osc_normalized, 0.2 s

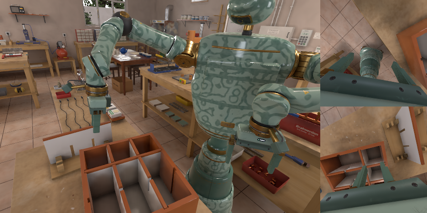R 453 -467 280, 11 -10 -99, -73 -68 -1, 38. L 413 45 241, 0 0 -100, 1 -100 0, 110. Base. Camera 866 -113 616, -86 -25 -45, -30 95 4

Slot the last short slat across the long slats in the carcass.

[-0.111, -0.434, 0.156, -0.070, -0.048, -0.022, 0.31, 0.000, 0.000, 0.000, 0.000, 0.000, 0.000, -1.00, 0.000, 0.000, 0.000]
